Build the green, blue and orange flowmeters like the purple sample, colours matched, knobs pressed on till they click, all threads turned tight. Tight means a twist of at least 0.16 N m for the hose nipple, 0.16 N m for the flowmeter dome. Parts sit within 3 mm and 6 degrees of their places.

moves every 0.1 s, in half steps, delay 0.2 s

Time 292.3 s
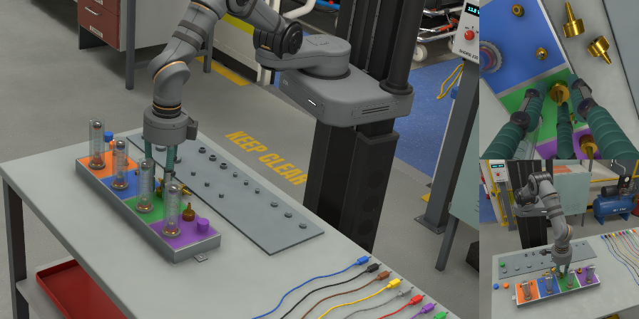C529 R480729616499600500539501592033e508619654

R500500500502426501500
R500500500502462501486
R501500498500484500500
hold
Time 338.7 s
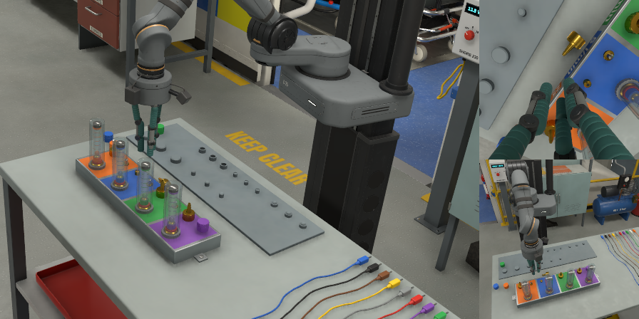C529 R469721647500600500551500414019e503610676

R516506491498434499500
R514508492501434498500
R514510492501434498500
R513512494500436500500
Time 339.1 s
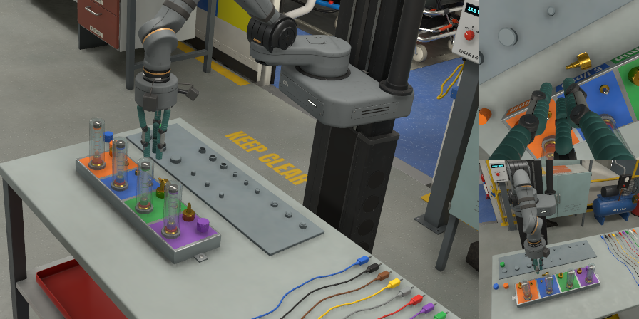C529 R472723645500600500586500450019e504610675

R510514495498444499500
R510518495496454499500
R508526495493474497500
R506532496489494494500
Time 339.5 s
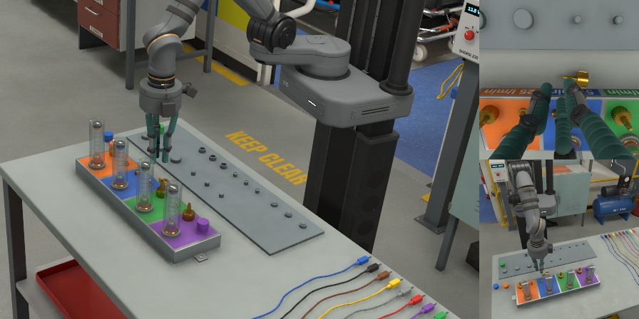C529 R475726644500600500600500493019e504611674

R503520497
hold
R500500500
hold
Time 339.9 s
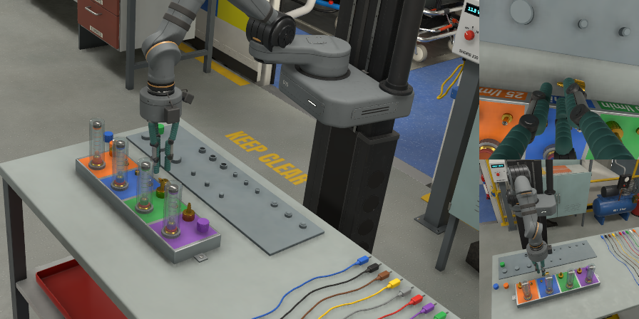C529 R476731643503600495600497500019e502613675

hold
hold
R500498500
hold
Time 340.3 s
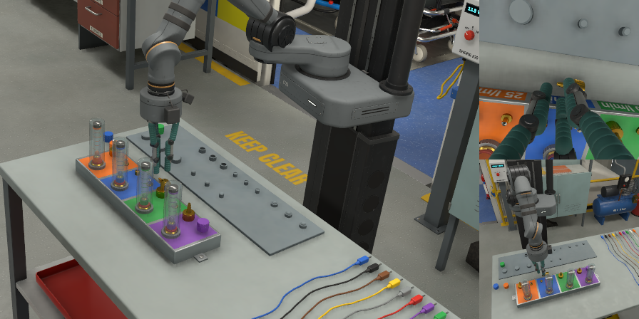C529 R476731643503600495600497500019e502613675

hold
hold
R501516498
R501530496
